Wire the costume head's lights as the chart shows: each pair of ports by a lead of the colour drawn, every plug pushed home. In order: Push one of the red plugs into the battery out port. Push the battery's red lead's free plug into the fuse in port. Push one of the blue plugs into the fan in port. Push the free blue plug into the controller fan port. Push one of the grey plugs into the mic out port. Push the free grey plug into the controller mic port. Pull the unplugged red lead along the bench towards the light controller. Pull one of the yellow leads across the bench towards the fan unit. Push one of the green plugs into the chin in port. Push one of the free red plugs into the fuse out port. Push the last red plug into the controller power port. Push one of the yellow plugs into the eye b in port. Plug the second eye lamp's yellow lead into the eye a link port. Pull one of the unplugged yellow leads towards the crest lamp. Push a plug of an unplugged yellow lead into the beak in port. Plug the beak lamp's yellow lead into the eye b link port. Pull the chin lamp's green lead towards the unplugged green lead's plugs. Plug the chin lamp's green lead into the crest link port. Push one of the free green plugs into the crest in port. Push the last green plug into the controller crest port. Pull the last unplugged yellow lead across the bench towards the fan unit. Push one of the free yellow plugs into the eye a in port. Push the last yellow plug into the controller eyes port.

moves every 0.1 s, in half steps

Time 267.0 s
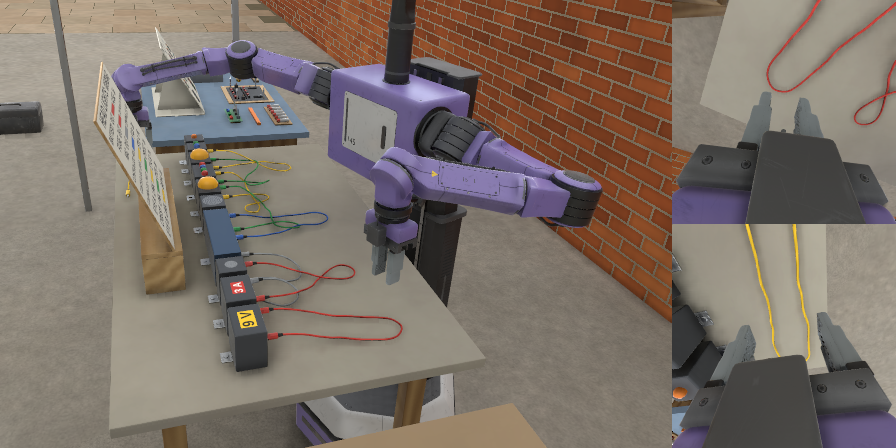C528 R356675676501600500404501472074e437603693 L531658494500600500439500579030e614614500

R498608492
R499588494
R501566497
R499540498
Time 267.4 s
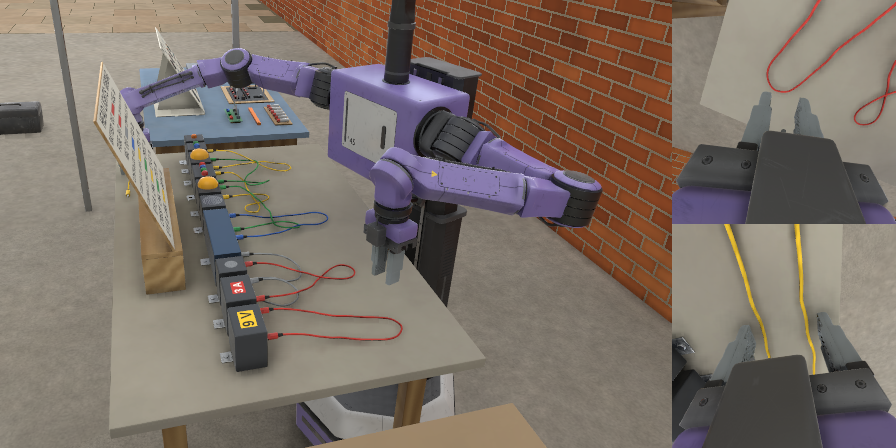C528 R356690675501600500404501472074e435608689 L531658494500600500439500579030e614614500

R500522500
hold
hold
hold
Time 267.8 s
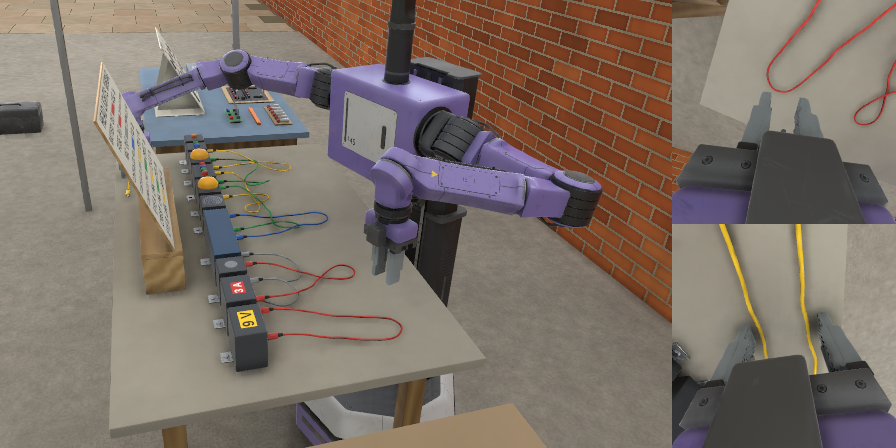C528 R356692675500600500404500472074e434609688 L531658494500600500439500579030e614614500

R500500500500500500460
R500500500500500500460
R500500500500500500460
R500500500500500500490
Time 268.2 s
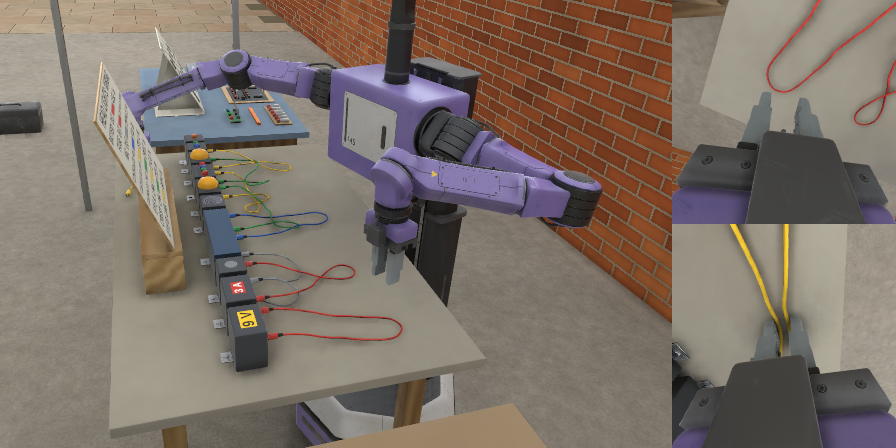C528 R356692675500600500404500472016e434609688 L531658494500600500439500579030e614614500

R500500500500500500492
R500500500500500500476
hold
hold
hold
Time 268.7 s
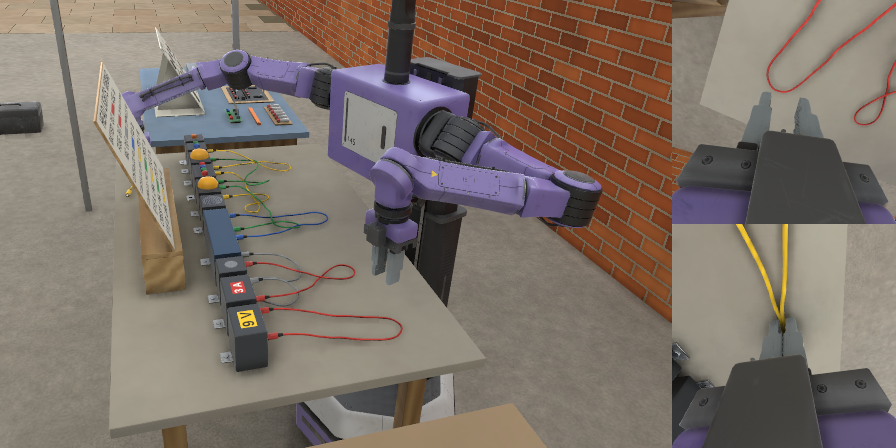C528 R356692675500600500404500472006e434609688 L531658494500600500439500579030e614614500

hold
R500494500
R500472500
R500444500
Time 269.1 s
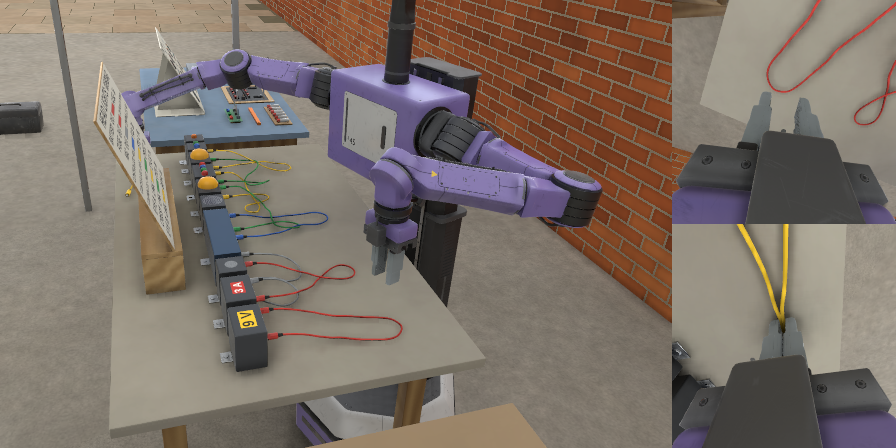C528 R356691675500600500404500472006e434609688 L531658494500600500439500579030e614614500

R501416502
R503398501e516472526
R503390501
R505386501
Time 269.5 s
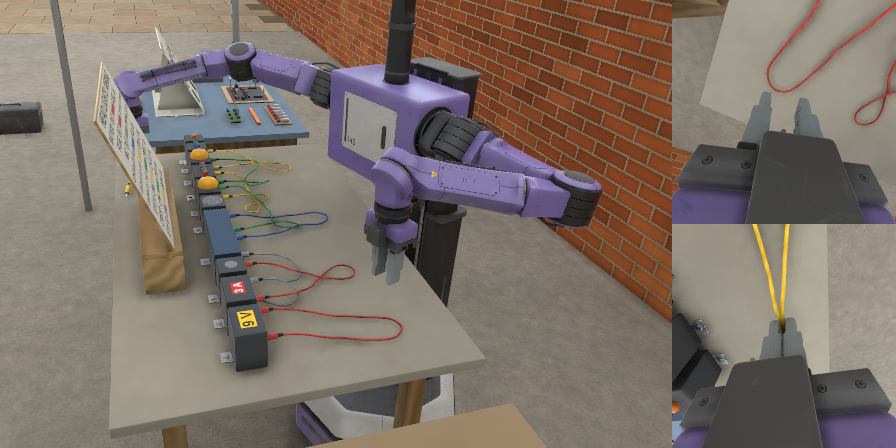C528 R356675675500600500404500472006e437604693 L531658494500600500439500579030e614615500

R512384504
R520382506
R529380508
R534378510
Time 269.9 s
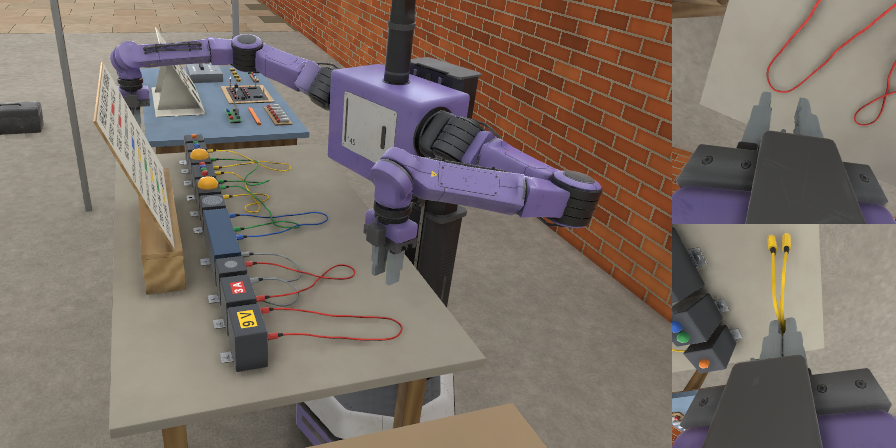C528 R358657676500600500404500472006e440598697 L531658494500600500439500579030e614614500

R538380512
R538386512
R532408511e514488515
R523434507
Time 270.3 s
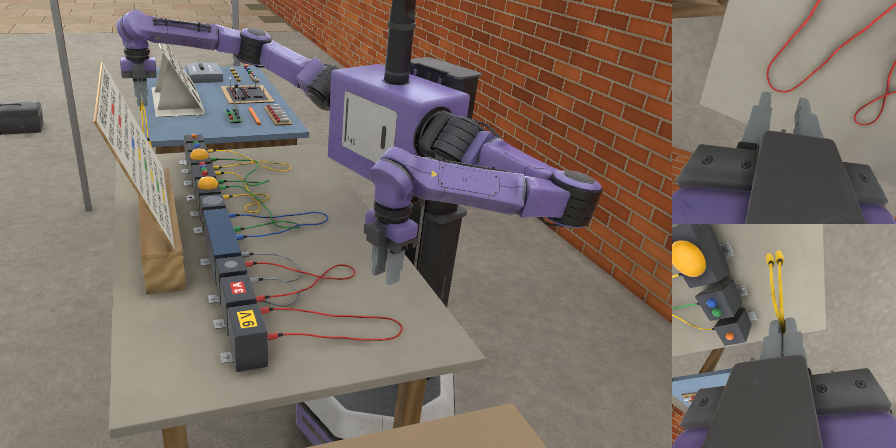C528 R365634678500600500404500472006e445595702 L531658494500600500439500579030e614614500

R514464503
hold
hold
hold
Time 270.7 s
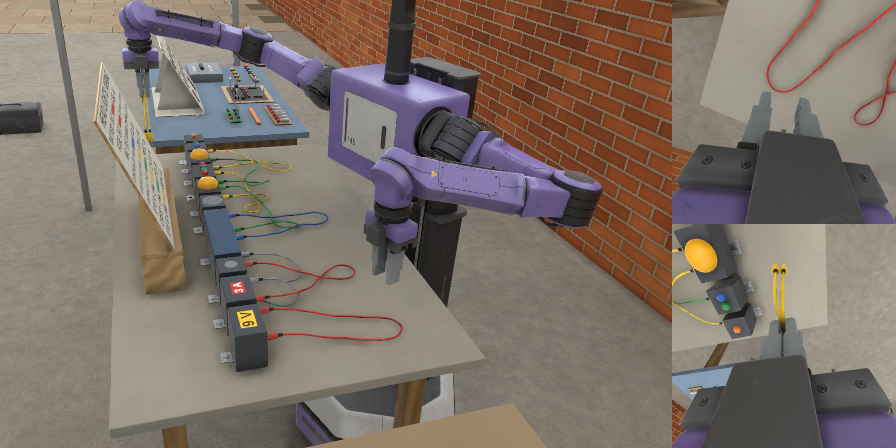C528 R367630679500600500404500472006e445594702 L531658494500600500439500579030e614614500

hold
R500500500
hold
hold
